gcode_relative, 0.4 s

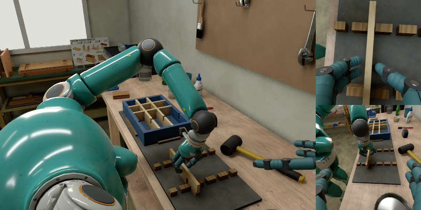R 461 -241 305, -17 87 -46, 99 13 -11, 126, tips 0 -75 146, 12 74 147, -12 74 147. L 388 66 67, -5 34 -94, 100 1 -5, 22, tips 0 20 145, 12 -19 146, -12 -19 146. Base. Camera 45 -535 637, 34 84 -43, 92 -38 -1

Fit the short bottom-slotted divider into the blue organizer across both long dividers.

T2 G91 G1 X-0.2 Y0.0 Z-5.3 A0.0 B0.0 C0.0 S17.9
T2 M100 (thumb) 0.0 -3.3 -0.1
T2 M100 (index) 0.0 4.4 -0.1
T2 M100 (middle) 0.0 4.6 0.0
